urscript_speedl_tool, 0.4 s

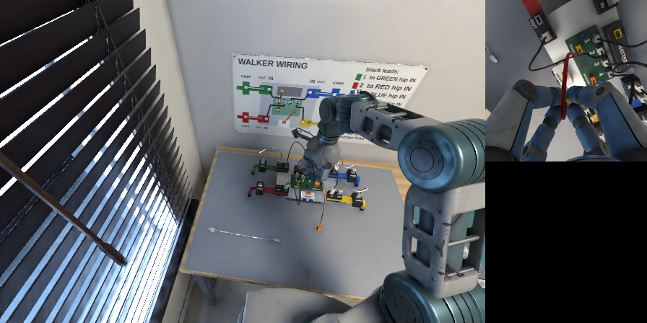R 245 610 485, 0 100 -1, 99 0 17, 3, tips 0 -12 155, 14 0 159, 0 10 157, -14 0 158. Base. Camera 806, 0 75 66, 100 0 0

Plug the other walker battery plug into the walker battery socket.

speedl(in_tool([0.078, 0.013, -0.020, 0.00, 0.01, -1.16]), a=5)
rq_move(255)
set_thumb([0.000, 0.005, -0.005])
set_index([0.000, 0.003, 0.000])
set_middle([0.000, 0.000, 0.000])
set_ring([0.000, -0.003, 0.002])
set_base([0.000, 0.000, 0.000])
